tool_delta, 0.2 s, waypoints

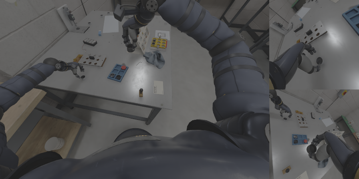R -20 267 413, 0 100 0, -57 0 82, 31, tips 16 23 125, 24 69 126, 6 69 125, -10 43 56, -22 42 51. L -431 548 477, 1 100 0, -6 0 -100, 54, tips 15 -13 125, 24 -81 126, 6 -81 126, -10 -40 66, -21 -39 59. Base. Camera 1356, 0 86 51, 100 0 0

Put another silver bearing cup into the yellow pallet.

R500500500500500500485t502514497i499492498m500495499r500500500l500500500 L500500511500499500501t500501500i500500500m500500500r500500500l500500500 B500500500
